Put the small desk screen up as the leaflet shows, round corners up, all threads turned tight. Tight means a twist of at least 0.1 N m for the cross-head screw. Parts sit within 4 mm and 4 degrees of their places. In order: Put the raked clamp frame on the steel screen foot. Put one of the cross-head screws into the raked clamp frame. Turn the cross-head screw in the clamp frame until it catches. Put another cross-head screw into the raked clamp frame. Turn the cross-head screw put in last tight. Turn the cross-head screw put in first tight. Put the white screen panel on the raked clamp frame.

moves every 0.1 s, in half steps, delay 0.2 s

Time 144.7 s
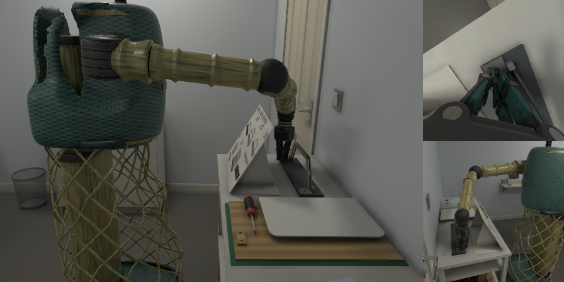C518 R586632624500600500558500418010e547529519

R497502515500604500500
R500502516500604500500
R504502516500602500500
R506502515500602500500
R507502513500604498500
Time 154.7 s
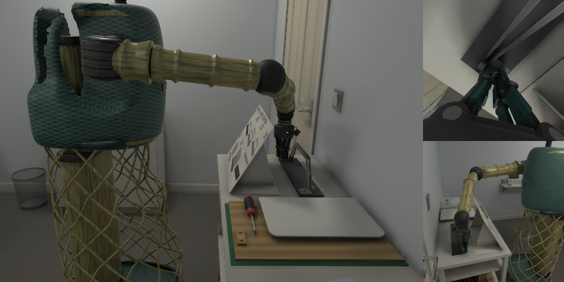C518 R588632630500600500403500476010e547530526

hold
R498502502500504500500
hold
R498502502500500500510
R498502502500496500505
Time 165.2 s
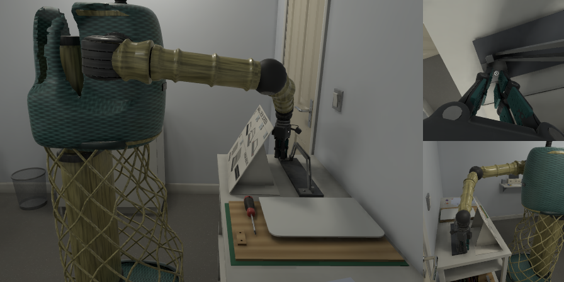C518 R585632628500600500463500407015e547529522

R501498487500400500500e500504484
R503498487500398502500
R505500487500398502500
R508500488500402500500
R510502490500402500500
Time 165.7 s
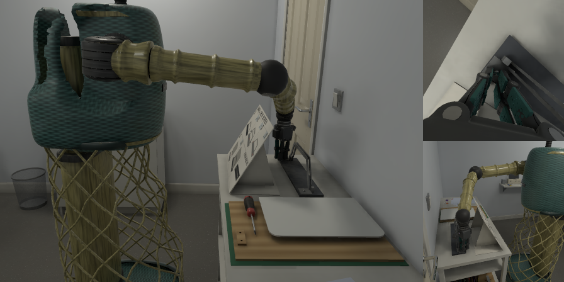C518 R586632624500600500555500417015e547530518

R511502493500402500500
R511502495500408500500
R507502496500440500500
R504502499500476500500
R500502500
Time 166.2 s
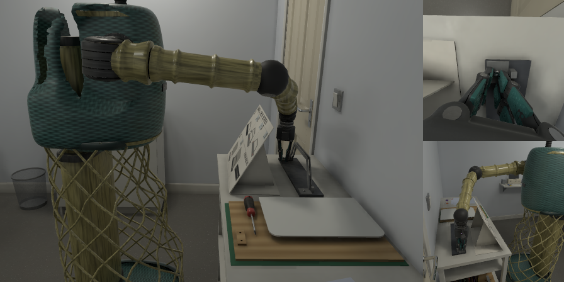C518 R588632622500600500598500482015e547530517

hold
R498502500498502500485
R498502500498504500500
R498502500500512500500
R495502503500544500500
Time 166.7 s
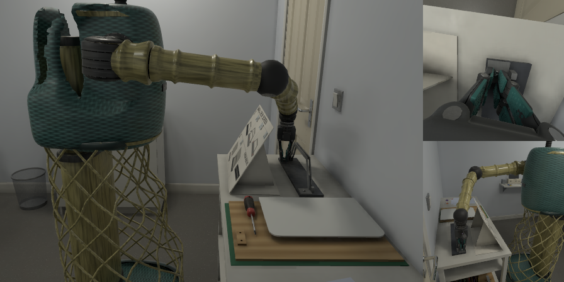C518 R588632622500600500599500483010e547530518

R489502505500578500500
R487502507500594500500
R488502511500598500500
R491502512500600500500e499508506
R493502514500602500500
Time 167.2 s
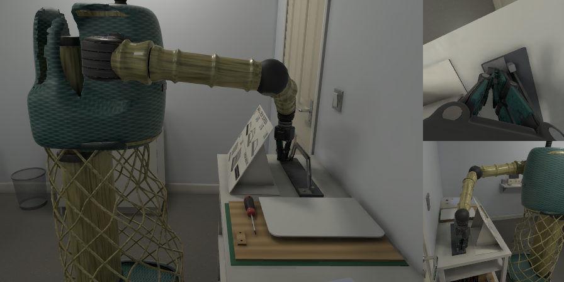C518 R586632623500600500567500426010e548529518

R495502515500602500500
R497502515500604500500
R500502516500604500500
R504502516500604500500
R505502513500604500500
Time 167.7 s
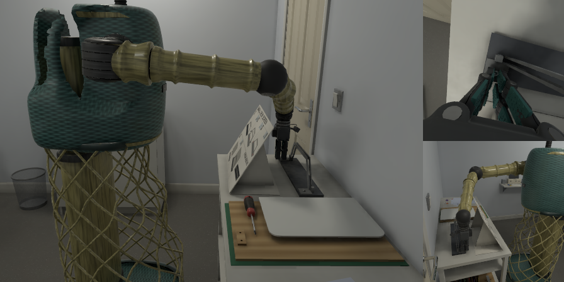C518 R585632627500600500477500403009e547530522

R509502512500604498500
R510502510500606498500
R512502508500606498500
R513502505500608498500
R513502503500606498500
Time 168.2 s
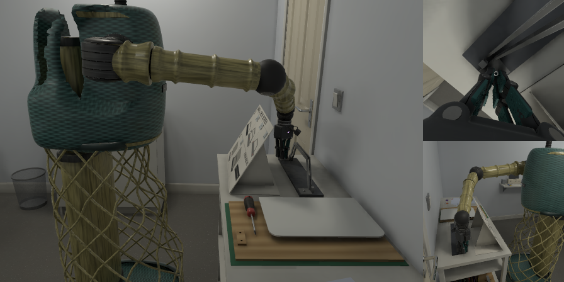C518 R588632630500600500407500464009e547530525

R509502502500572500500e499510504
R502502502500530500500
hold
hold
R498502500500496500510
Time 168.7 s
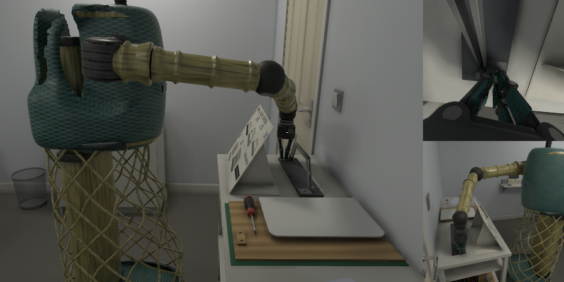C518 R590632630500600500401500516009e547531526

R496502501500486500505
R492500500500452500500
R487500499500414500500
R485500497500396502500
R487500495500394502500
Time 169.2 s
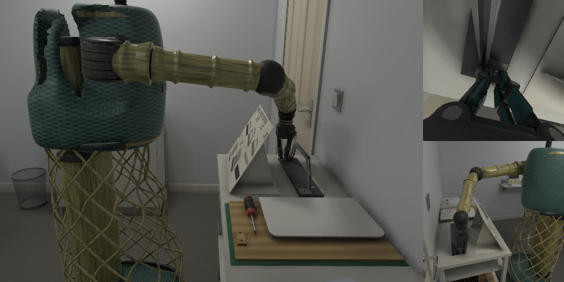C518 R588632630500600500402500480015e547530525

R488500492500396500500
R490500490500396500500
R493500487500398502500
R495500487500398502500
R499500486500398500500
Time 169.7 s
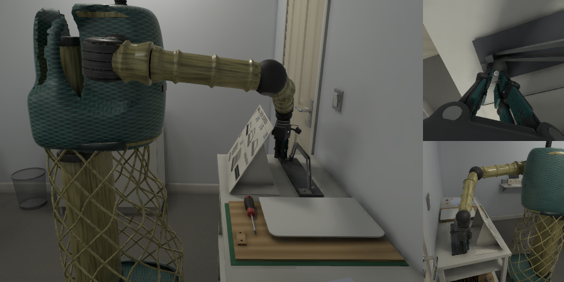C518 R585632628500600500463500407015e547530522

R501500485500398500500
R501500487500398500500
R506500488500400500500
R508500488500402502500
R510500490500402502500
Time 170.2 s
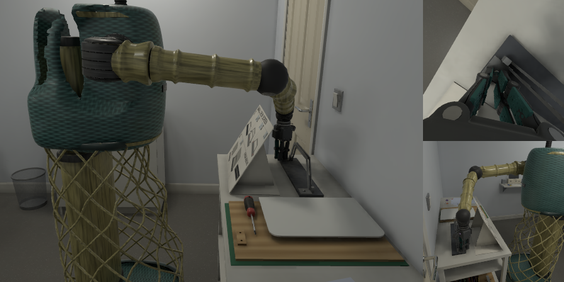C518 R585632624500600500555500417015e548529519

R513502493500402500500
R511502495500408500500
R506504499500440500500
hold
hold
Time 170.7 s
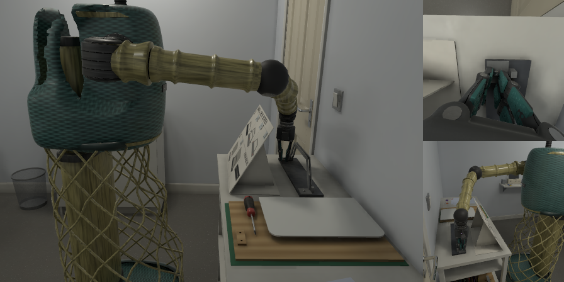C518 R588632622500600501598500482015e548530517

R500502500498500500500
hold
R500504500500502500493
R498504500500504500493
R498504500500512500493
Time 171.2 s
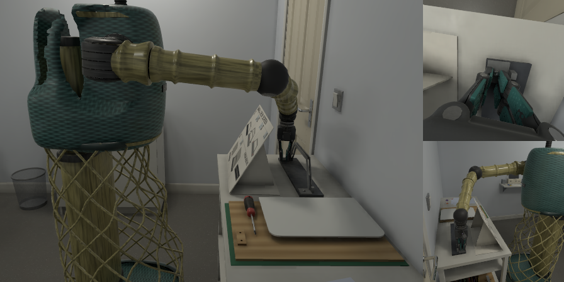C518 R588632622500600500599500484015e548530517

R493502504498542500495
R489502505498578500495e498506502
R488502509500596500495
R488502511500600500500
R491502512500600500500
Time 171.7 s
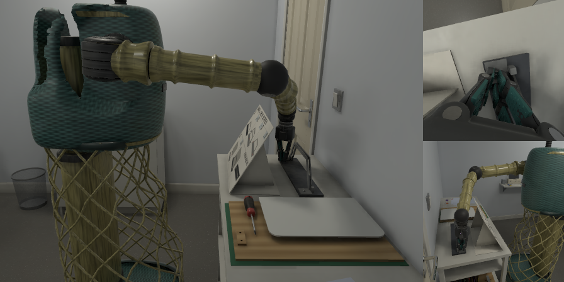C518 R587632623500600500579500439009e547530518

R493502514500600500500
R495502515500602500500
R497502515500602500500
R500502516500602500500
R504502516502604500500
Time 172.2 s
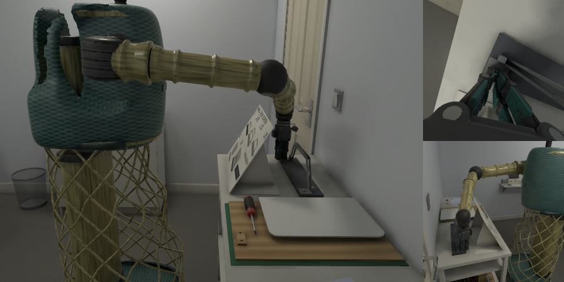C518 R585632626500600500497500400009e547530521

R505502513502604500500
R507502513500604498500
R510502510500604498500
R512502509500606500500
R513502505500606500500e497510505
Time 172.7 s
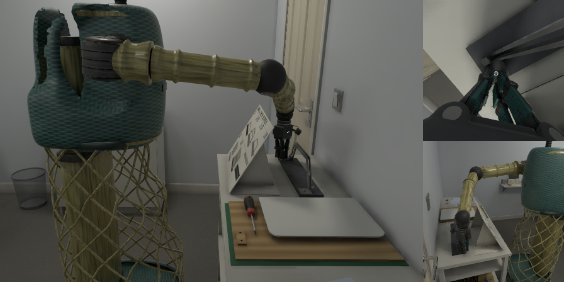C518 R587632629500600500415500447009e547530525

R513502503500604498500
R509502502500572498500
R502502502500528500500
R500502500500506500500
hold
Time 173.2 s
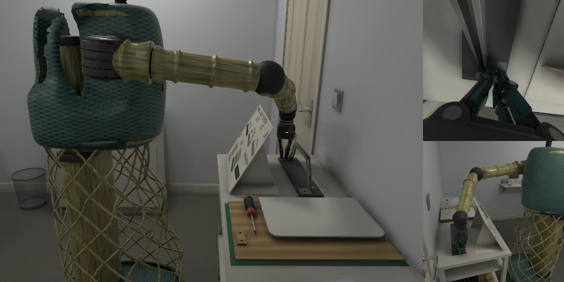C518 R590632630500600500401500516009e547531526

hold
R498502500500496500510
R496502501500486500505
R492500502500450500500
R487500499500412500500
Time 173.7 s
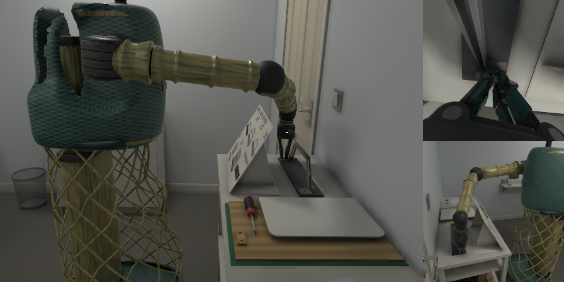C518 R589632630500600500401500512015e547531526

R485500495500396500500
R486500493500394502500
R488500492500394502500
R490500490500396500500
R493500487500398500500
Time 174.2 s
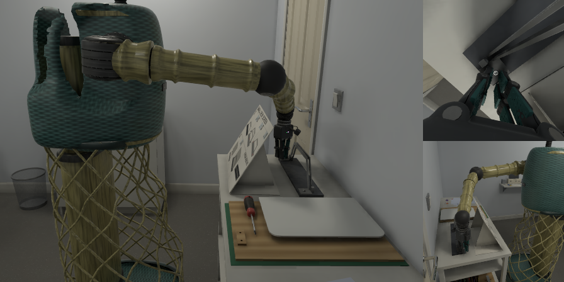C518 R586632629500600500430500428015e547530524

R495500487500398500500
R499500486500398500500
R501500485500398500500
R503500487498398502500
R506500488498400502500
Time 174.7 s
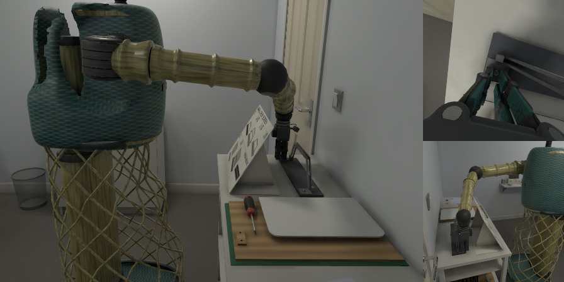C518 R585632625501600500520500402015e547529520

R508500488500402500500e502508489
R510500490500402500500
R510502491500402500500
R511504495500408500500
R508504498498440500500
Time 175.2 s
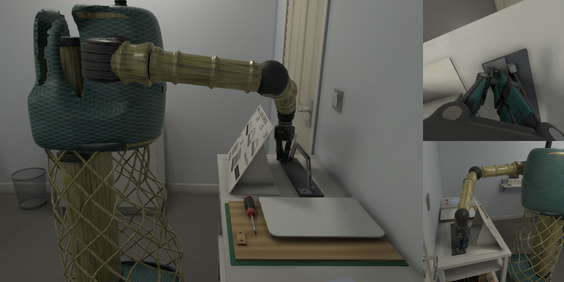C518 R587632622500600500591500458015e548530517

R503504497498476500500
hold
hold
R500504498500506500486
R498504498498514500500
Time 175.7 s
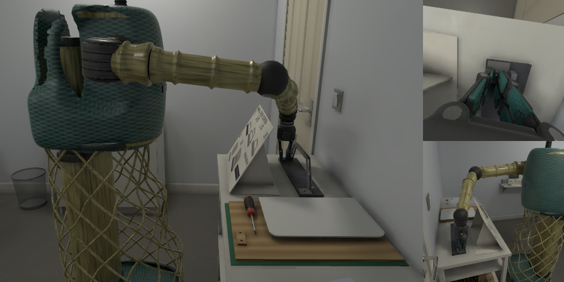C518 R588632622500600500599500485014e548530517

R492504502498546500500
R489502505500580500500
R487502507500598500500
R488502509498600500500
R491502512498600500500
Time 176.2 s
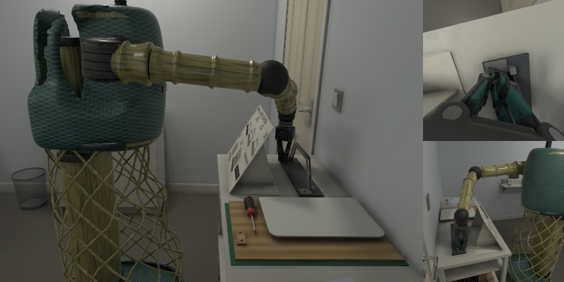C518 R586632623500600501578500438010e548530517

R493502514500602500500
R495502515500604500500e498510509
R497502515502604500500
R502502516502604500500
R504502516500604500500
